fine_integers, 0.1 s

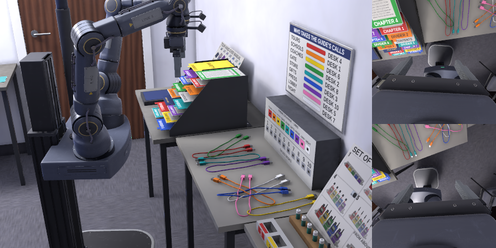R 405 -185 475, 0 0 -100, 0 -100 0, 110. L 415 161 447, 0 0 -100, 0 -100 0, 110. Base. Camera 466 -1714 938, -2 91 -40, 100 1 -3
40545,-18463,47522,31404,3,-15,11000,41498,16146,44726,31414,1,-14,11000,0,0,0

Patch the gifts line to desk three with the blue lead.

40603,-18366,47512,31404,4,-12,11000,41551,16246,44694,31416,1,-15,11000,4206,-4346,524
